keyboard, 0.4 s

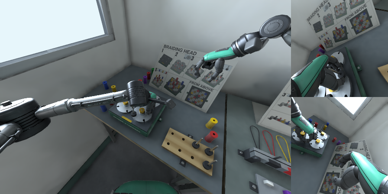R 266 249 378, 0 100 -1, -70 1 72, 37, tips 15 21 124, 24 73 125, 6 73 125, -10 40 66, -21 39 59. L 22 391 300, 0 100 -1, -34 -1 -94, 19, tips 14 -29 124, 24 -63 125, 6 -63 125, -10 -43 56, -22 -41 51. Base. Head 1 36. Camera 469, 0 71 71, 100 0 0

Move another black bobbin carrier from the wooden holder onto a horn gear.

L> x13 thumb -2 24 8 index 2 -12 4 middle 0 -11 5
